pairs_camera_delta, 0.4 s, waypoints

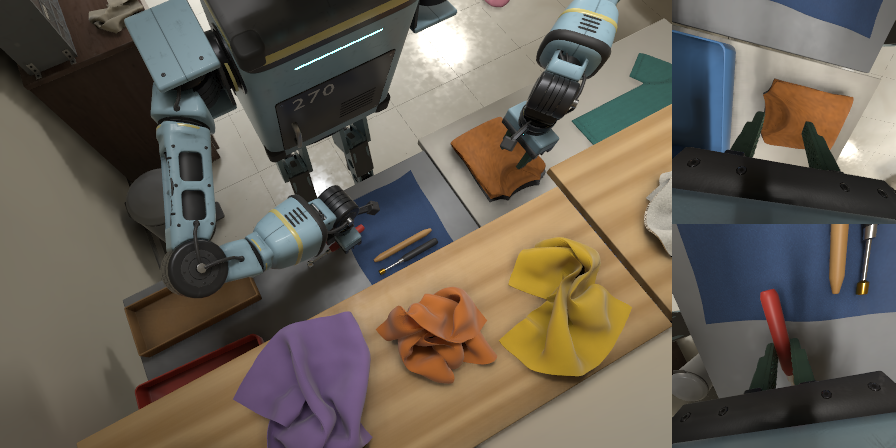R 13 44 1049, 5 38 92, 58 74 -34, 18. L 414 -163 963, 6 37 93, -46 -81 35, 50. Base. Camera 1045, -6 -37 -93

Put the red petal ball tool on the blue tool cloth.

R: position x=+114 y=-25 z=+5 rotation rx=+0.1 ry=+2.2 rz=+4.2 grip=-5 | L: position x=+0 y=+0 z=+0 | base forward=+0 left=+0 turn_left=+0.0
